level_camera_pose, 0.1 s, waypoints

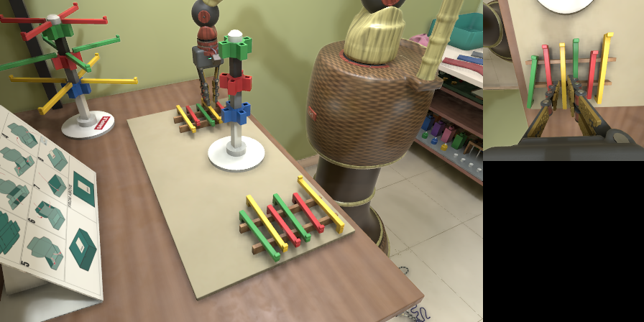R -105 543 1038, 0 100 0, -90 0 -44, 18. Base. Camera 634, 0 62 78, 100 0 0
R474636509500600500410500456018 B500500500

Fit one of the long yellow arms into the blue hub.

R474638510 B500501500
